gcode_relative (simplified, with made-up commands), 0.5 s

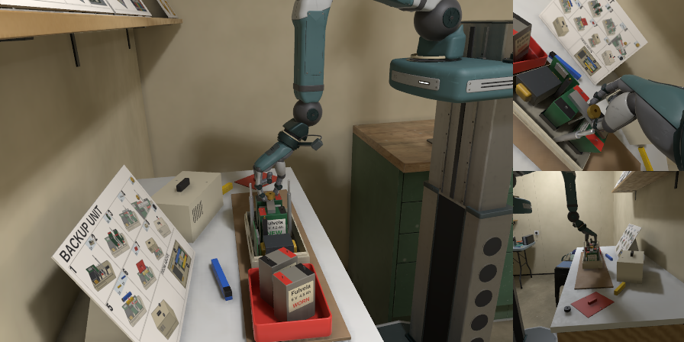R 533 23 146, 0 -1 -100, 100 2 0, 11, tips 4 29 124, 27 66 125, 7 45 67. Camera 785 1007 587, -20 -92 -35, -97 23 -5

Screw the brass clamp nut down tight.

G91 G1 X0.0 Y0.0 Z0.0 A0.0 B0.0 C0.0 S0.0
M100 (thumb) 14.0 10.7 -0.8
M100 (index) -6.9 -12.5 -3.2
M100 (middle) 0.0 0.0 1.1
